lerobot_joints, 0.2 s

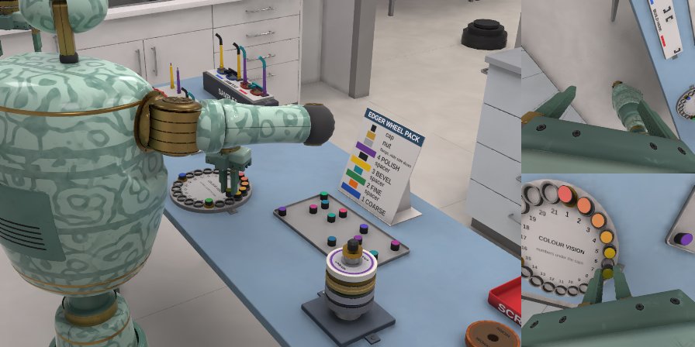R joints 83 44 -99 116 102 -94 104, 390 -173 56, 0 0 -100, -3 -100 0, 19. L joints 156 74 -134 95 153 -131 78, 394 483 336, 0 0 -100, 23 -97 0, 110. Torso joints 386. Base. Camera -941 -879 911, 80 37 -47, 42 -91 0
{"right_j1.pos": 82.6, "right_j2.pos": 43.9, "right_j3.pos": -99.0, "right_j4.pos": 116.3, "right_j5.pos": 102.2, "right_j6.pos": -93.6, "right_j7.pos": 104.4, "right_grip.pos": 17, "left_j1.pos": 155.8, "left_j2.pos": 74.0, "left_j3.pos": -134.4, "left_j4.pos": 95.0, "left_j5.pos": 153.2, "left_j6.pos": -130.8, "left_j7.pos": 77.5, "left_grip.pos": 100, "t1.pos": 385.7, "forward.pos": 0.0, "left.pos": 0.0, "turn_left.pos": 0.0}

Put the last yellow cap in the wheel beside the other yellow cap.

{"right_j1.pos": 81.1, "right_j2.pos": 43.5, "right_j3.pos": -99.3, "right_j4.pos": 115.3, "right_j5.pos": 100.4, "right_j6.pos": -92.6, "right_j7.pos": 103.7, "right_grip.pos": 0, "left_j1.pos": 155.8, "left_j2.pos": 74.0, "left_j3.pos": -134.4, "left_j4.pos": 95.0, "left_j5.pos": 153.2, "left_j6.pos": -130.8, "left_j7.pos": 77.5, "left_grip.pos": 100, "t1.pos": 385.6, "forward.pos": 0.0, "left.pos": 0.1, "turn_left.pos": 0.0}
